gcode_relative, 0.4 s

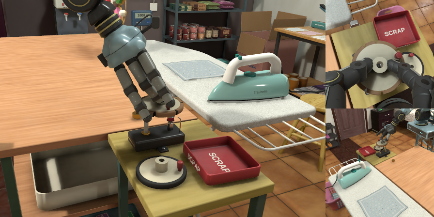R 659 136 151, 57 -18 -80, -24 -97 5, 21, tips 0 -23 175, 30 102 173, 0 21 177, -30 98 175. Camera 497 -562 432, 22 88 -41, 97 -23 4

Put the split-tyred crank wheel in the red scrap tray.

G91 G1 X25.3 Y-20.2 Z-0.1 A0.3 B-0.1 C4.9 S5.7
M100 (index) 0.0 -5.6 2.4
